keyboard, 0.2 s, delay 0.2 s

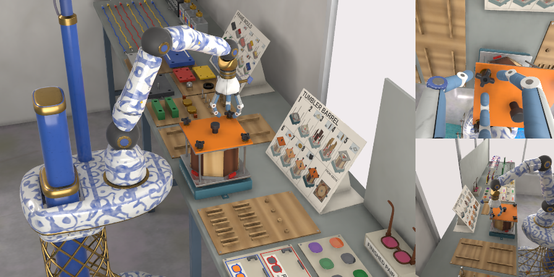R 75 1124 1988, 1 100 0, -11 0 -99, 50, tips 0 -33 146, 28 17 146, -29 17 146. Base. Camera 1349, 0 53 85, 100 0 0

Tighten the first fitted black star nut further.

> a9 r19 s4 q13 x1
